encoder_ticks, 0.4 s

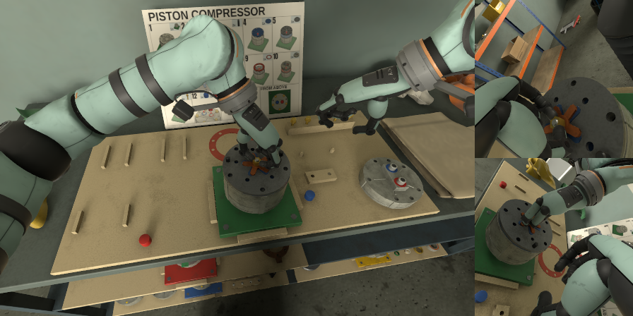R joints 97 87 -65 116 138 -69 -2, 474 -184 199, 0 0 -100, 34 94 0, 18, tips 14 18 90, 14 61 91, 5 37 63. L joints 89 31 -51 89 139 -101 -17, 454 -46 136, 0 0 -100, 55 84 0, 3, tips 15 -27 90, 15 -49 92, 5 -37 53. Torso joints 155. Base. Head -1 37. Camera 207 -3 459, 63 -1 -78, -2 -100 0
3148,3042,1306,3370,3618,1260,2027,18,14,18,90,14,61,91,5,37,63,3064,2405,1472,3066,3626,895,1859,3,15,-27,90,15,-49,92,5,-37,53,155,0,0,2048,2037,2469

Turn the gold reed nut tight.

3147,3042,1306,3370,3618,1260,2027,18,14,18,90,14,61,91,5,37,63,3061,2411,1472,3078,3610,910,1877,9,15,-24,90,15,-53,91,5,-37,55,155,0,0,2048,2037,2469
